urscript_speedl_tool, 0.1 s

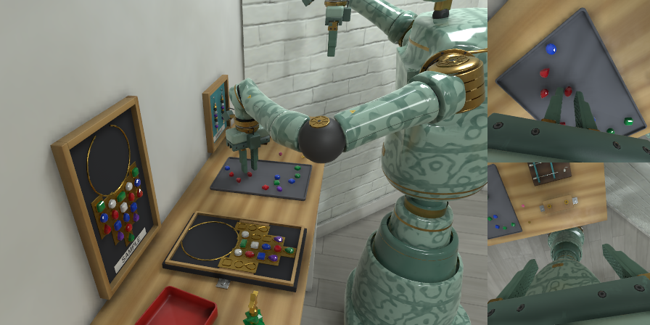R 260 257 1151, 0 100 0, 25 0 97, 110. L -4 526 907, 1 100 0, 89 -1 45, 20. Base. Camera 558, -2 49 87, 100 4 0

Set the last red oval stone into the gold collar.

speedl(in_tool([0.000, 0.000, 0.000, 0.00, 0.00, 0.00]), a=5) # right
rq_move(0) # right
speedl(in_tool([-0.003, 0.001, 0.032, 0.00, 0.00, 0.04]), a=5) # left
rq_move(209) # left
set_base([0.000, 0.000, 0.00])
